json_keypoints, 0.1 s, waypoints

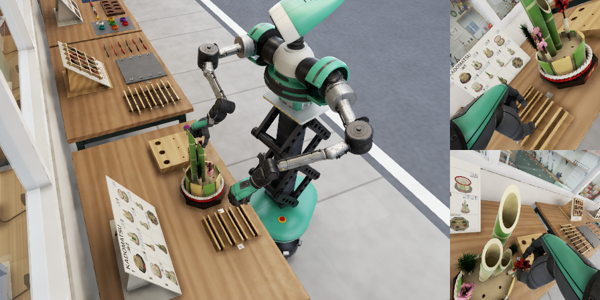R 536 13 237, 11 10 -99, 56 -83 -3, 14, tips 15 27 124, 15 68 125, 6 45 63, -10 43 56, -22 42 51. L 527 288 124, 1 -1 -100, -86 51 -1, 21, tips 15 -22 125, 16 -72 125, 6 -43 74, -10 -40 66, -22 -39 60. Base. Camera 1095 1007 1241, -42 -61 -67, -82 57 0
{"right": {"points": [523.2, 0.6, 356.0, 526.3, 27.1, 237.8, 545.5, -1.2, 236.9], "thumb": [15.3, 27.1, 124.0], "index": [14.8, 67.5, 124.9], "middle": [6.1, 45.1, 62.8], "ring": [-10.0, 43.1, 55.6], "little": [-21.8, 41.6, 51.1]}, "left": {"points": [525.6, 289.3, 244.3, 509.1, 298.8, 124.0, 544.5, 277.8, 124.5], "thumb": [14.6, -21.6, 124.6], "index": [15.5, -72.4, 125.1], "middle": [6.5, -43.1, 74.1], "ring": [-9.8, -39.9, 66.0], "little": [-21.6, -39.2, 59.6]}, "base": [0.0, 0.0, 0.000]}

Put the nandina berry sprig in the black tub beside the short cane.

{"right": {"points": [522.4, 0.6, 344.3, 530.2, 20.9, 225.9, 541.6, 4.3, 225.5], "thumb": [15.5, 37.3, 121.8], "index": [16.2, 57.7, 122.6], "middle": [6.1, 43.8, 63.7], "ring": [-10.1, 43.4, 55.4], "little": [-21.4, 41.3, 51.5]}, "left": {"points": [525.5, 289.8, 244.2, 508.9, 298.7, 123.9, 544.7, 277.9, 124.5], "thumb": [14.7, -21.7, 124.6], "index": [15.5, -72.4, 125.2], "middle": [6.5, -43.2, 73.5], "ring": [-9.9, -40.8, 65.4], "little": [-21.2, -39.0, 59.6]}, "base": [-0.1, -0.1, 0.001]}
